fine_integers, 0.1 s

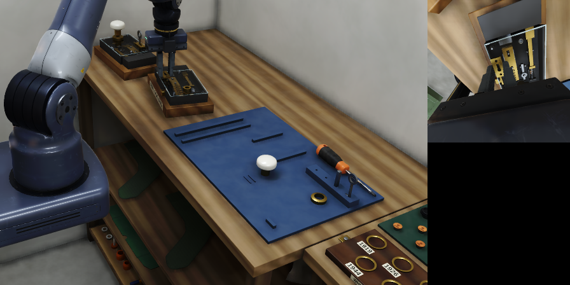R 488 329 82, 0 0 -100, 98 -19 0, 20. Base. Camera -147 -972 755, 45 72 -53, 87 -50 7
48846,32892,8208,24224,19985,7,1957,0,0,0

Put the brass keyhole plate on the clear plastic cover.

48879,32882,8115,24223,19998,29,0,-19,12,-3
